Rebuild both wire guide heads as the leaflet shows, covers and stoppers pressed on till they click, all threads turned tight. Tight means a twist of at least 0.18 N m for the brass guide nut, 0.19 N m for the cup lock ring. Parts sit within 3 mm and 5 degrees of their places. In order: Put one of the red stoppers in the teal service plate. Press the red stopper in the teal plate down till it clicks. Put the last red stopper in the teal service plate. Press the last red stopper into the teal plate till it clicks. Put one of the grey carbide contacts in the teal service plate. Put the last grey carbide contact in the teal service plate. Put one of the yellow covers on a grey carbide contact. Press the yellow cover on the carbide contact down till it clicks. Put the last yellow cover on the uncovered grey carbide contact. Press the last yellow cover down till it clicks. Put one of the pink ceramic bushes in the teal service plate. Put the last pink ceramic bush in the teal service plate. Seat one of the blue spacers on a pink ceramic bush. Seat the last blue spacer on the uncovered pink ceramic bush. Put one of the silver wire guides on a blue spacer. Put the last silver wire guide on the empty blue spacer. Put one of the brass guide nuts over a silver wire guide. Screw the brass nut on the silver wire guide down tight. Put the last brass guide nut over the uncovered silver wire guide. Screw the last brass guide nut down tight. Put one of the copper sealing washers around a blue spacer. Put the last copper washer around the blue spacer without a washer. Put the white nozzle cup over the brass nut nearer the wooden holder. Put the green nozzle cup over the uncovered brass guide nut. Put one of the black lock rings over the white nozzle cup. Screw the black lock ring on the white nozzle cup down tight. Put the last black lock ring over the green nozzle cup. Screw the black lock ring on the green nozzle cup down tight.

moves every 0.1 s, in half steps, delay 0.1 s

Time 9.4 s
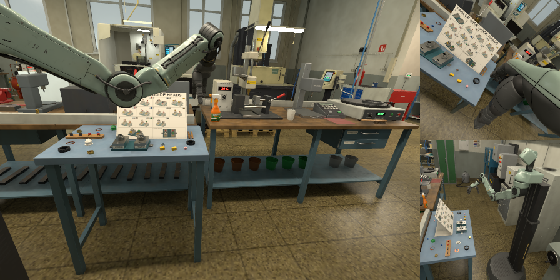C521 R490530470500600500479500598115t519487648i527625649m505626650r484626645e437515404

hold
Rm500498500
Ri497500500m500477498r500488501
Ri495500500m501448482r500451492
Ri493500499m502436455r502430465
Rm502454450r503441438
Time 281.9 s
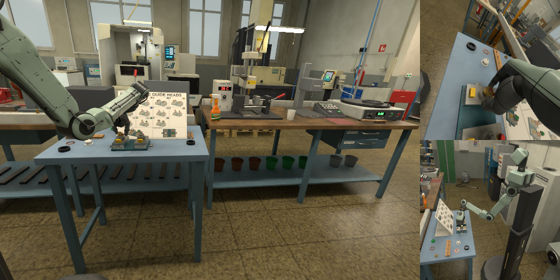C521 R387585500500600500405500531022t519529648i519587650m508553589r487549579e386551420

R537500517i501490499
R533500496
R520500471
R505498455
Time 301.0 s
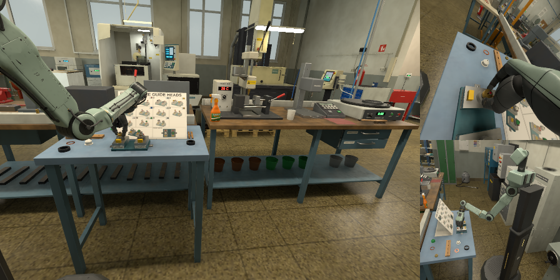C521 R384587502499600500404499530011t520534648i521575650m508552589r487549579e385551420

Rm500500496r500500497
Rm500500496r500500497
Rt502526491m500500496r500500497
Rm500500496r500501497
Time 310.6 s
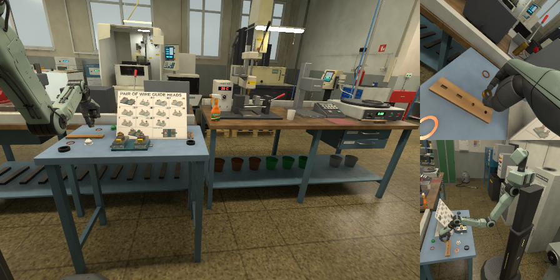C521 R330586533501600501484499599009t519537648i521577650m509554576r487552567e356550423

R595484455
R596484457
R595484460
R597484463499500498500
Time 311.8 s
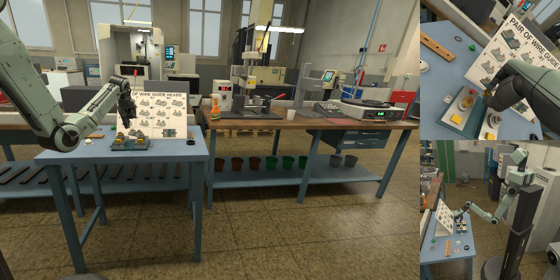C521 R394577510501600501484499599009t519537648i521577650m509554576r487552567e377557407

R583506479
R563510484498502501500
R537516491
R515520498
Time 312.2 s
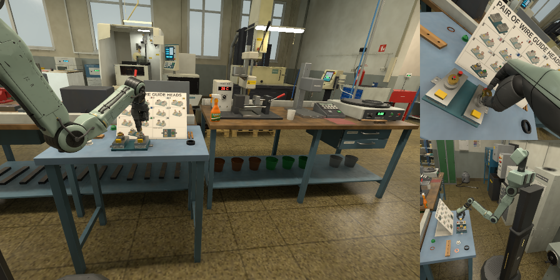C521 R410579505499600500485500599009t520537649i521577650m509554576r487552567e383556406

R503514498
hold
hold
hold
hold
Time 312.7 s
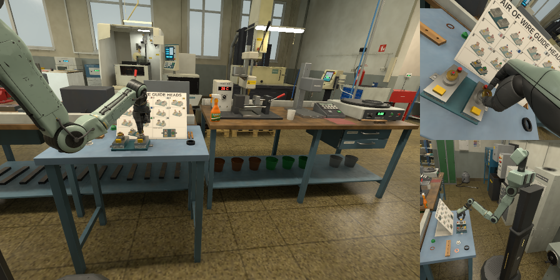C521 R411581505500600500485500599009t520537649i521577650m509554576r487552567e383556406

hold
R499502498
hold
R499502498
R500504500
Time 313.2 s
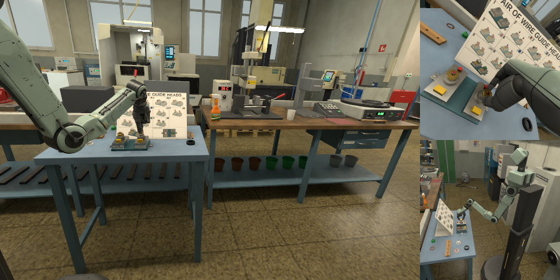C521 R411582505500600500485500599009t520537649i521577650m509554576r487552567e383557405

R501504502
R503502501
R502502499
R499502498
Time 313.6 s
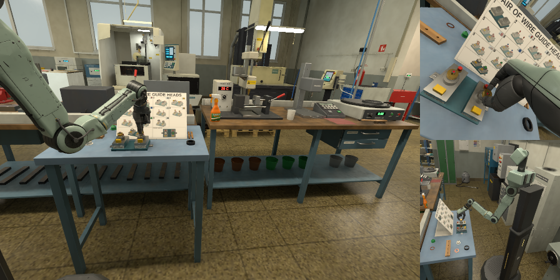C521 R412583505500600500485500599009t520537649i521577650m509554576r487552567e383557405

R497500499
hold
R501500502
hold
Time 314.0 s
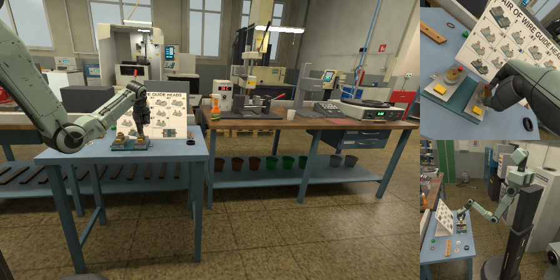C521 R411583505500600500485500599009t520537649i521577650m509554576r487552567e383557405

hold
hold
R499500498
hold
hold
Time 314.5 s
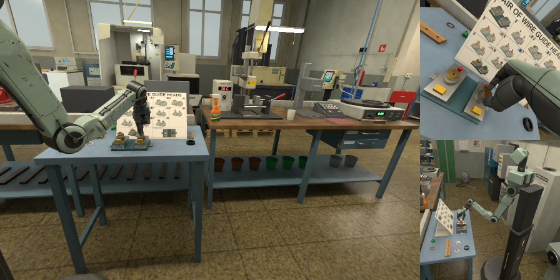C521 R411583505500600500485500599009t520537649i521577650m509554576r487552567e383557405

hold
R500504500
R500506500
R500506500
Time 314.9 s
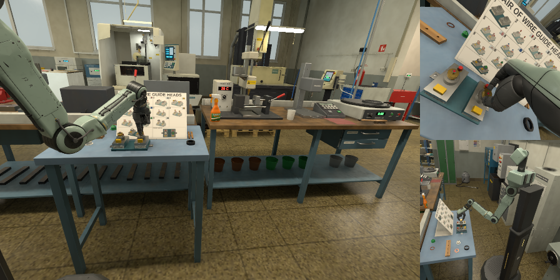C521 R411584505500600500485500599009t520537649i521577650m509554576r487552567e383557405

R500506500500504500500
R500504500500524500500t501510497i501490497
R499504498500546500500
R499504498499556498500
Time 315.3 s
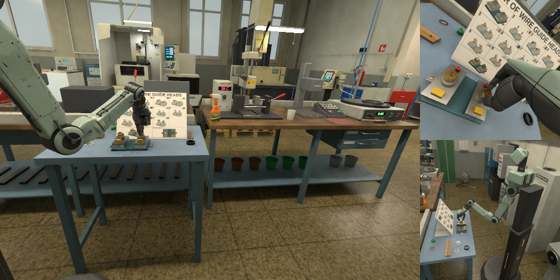C521 R411584505499600500498500600008t520538648i521577650m509554576r487552567e382557404

R500502500499556498500
R500502500502536499500
hold
hold
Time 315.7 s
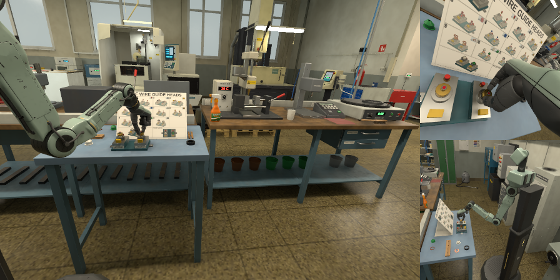C521 R411584505500600500529500596008t519538648i521577650m509554576r487552567e377559401

Rt502507498i501492498
Rt500502500i500497500
Rt499500500i500501500
Rt500499500
Ri500501500
Rt500499500i500501500
Rt500497500i499503500
Rt500493500i499506500m500499504r500498503
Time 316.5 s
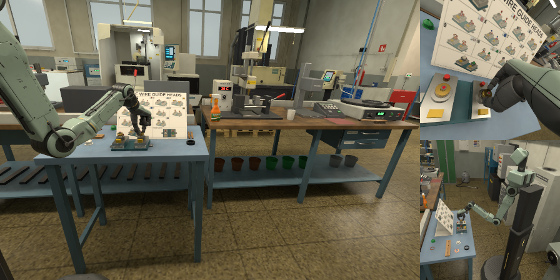C521 R411584505500600500529500596011t519536648i520579650m509554576r487552567e377559400

Rt500493500i499505500m500498508r500497507
Ri500502500m500498509r500497508
Ri500499500m499499508r500499507
Rm499500506r500500505
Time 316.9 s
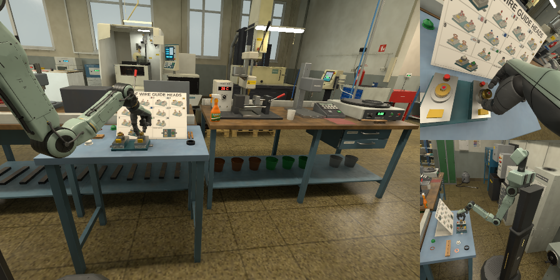C521 R411585505500600500530500596020t519529648i520585650m509552583r487549574e377559400

Ri500499500m500500503
Rm500501502r500500502
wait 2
R500502500m500500501
R501504502500502500500
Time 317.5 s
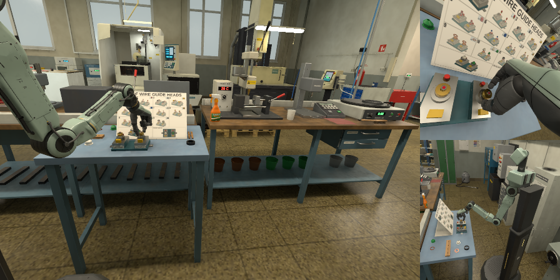C521 R411585505500600500530500596020t519529648i520584650m508552589r487549579e377559400

R501504502500504500500
R500502500
R495500489
R495498477
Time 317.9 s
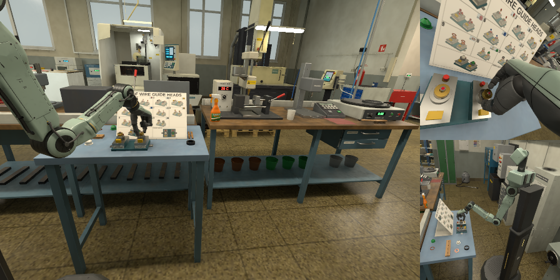C521 R411585505500600500531500595020t519529648i520584650m508552589r487549579e377559400

R512500469500494500500
R529500468498488501500
R524502466498486501500i500493499
R504502469500484500500i501493499
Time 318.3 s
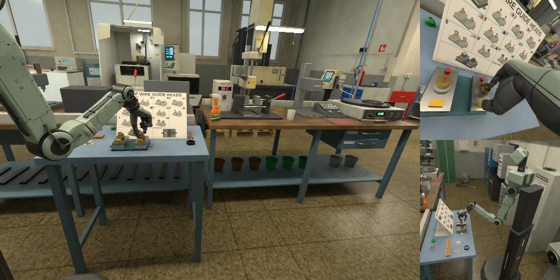C521 R413585501500600501528499596023t519529648i519589651m508552589r487549579e377560397

R480500479500484500500i500495499
R461500491498484501500
R452502506498484501500i500499500
R456502520500484500500i499504501
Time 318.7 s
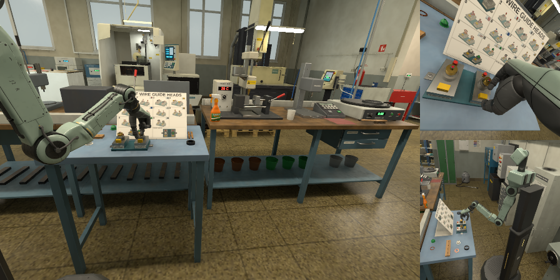C521 R412585494500600500516500599017t519529648i521578649m508552589r487549579e376560393

R476502529500484500500i499506501
R500502531498484501500i499505501
R526500524498484501500
R544498515500484500500
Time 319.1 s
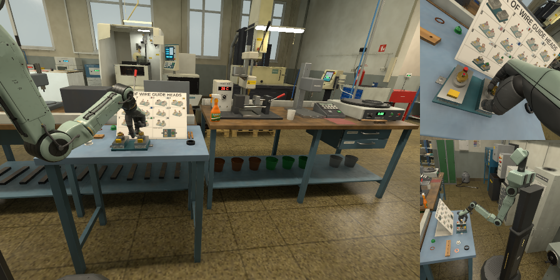C521 R405585499500600500505500600019t519529648i520582650m508552590r487549579e377560397

R553498502502486499500
R555500490500486500500i499496499
R537502477500486500500i500493499
R514500470500486500500i500493499
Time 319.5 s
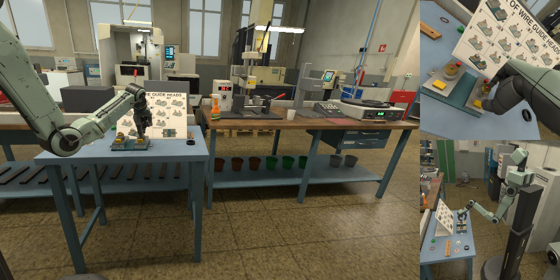C521 R414585502500600500493500600023t519529648i519590651m508552590r487549579e383558402

R488498472500486500500i500495499
R467500478500486500500
R454502491498484501500
R450502503498482501500i499504501
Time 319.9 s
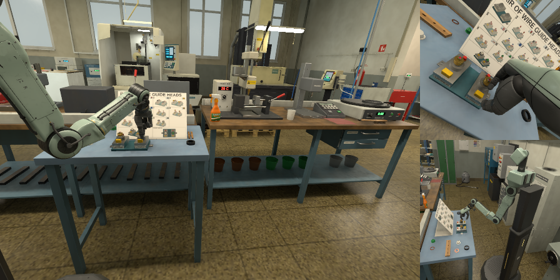C521 R415585495500600500481500598017t519528648i521578649m508552589r487549579e382559399

R467502518500484500500i498507501
R489502528500484500500i499505501
R517500532498484501500
R537500529498486501500
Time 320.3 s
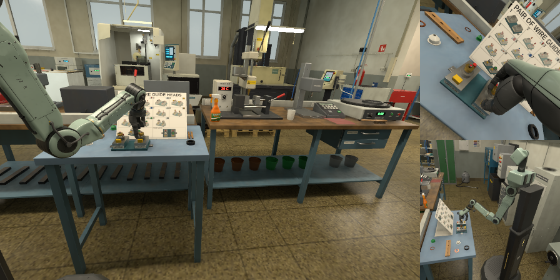C521 R408585498501600500469500595020t519529648i520582650m508552590r487549579e382558401

R549498522500486500500
R554500507502486499500
R543500490502486499500i500493499
R523498476500486500500
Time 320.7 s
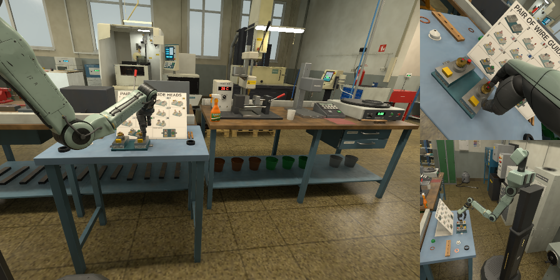C521 R417585503500600500457500590022t519529648i519588651m508552590r487549579e389554409

R497498469500486500500i500495499
R477500470500486500500
R461502475498484501500
R453502485498482501500i499504501
